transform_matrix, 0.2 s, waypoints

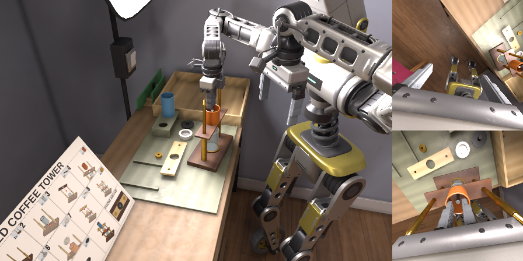R 315 -235 1040, -1 0 -100, -70 -72 0, 20. L 312 138 1247, 0 0 -100, 0 -100 0, 110. Base. Camera 727 667 1664, -29 -74 -60, -93 37 -1
right matrix: 0.717 -0.697 -0.006 0.315 -0.697 -0.717 0.005 -0.235 -0.007 0.001 -1.000 1.040; gripper: 0.020
left matrix: 1.000 0.001 0.000 0.312 0.001 -1.000 0.000 0.138 0.000 0.000 -1.000 1.247; gripper: 0.110
base: 0.000 0.000 0.000

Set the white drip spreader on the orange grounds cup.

right matrix: 0.619 -0.786 -0.006 0.337 -0.786 -0.619 0.005 -0.264 -0.008 0.001 -1.000 1.039; gripper: 0.076
base: 0.000 0.000 -0.001
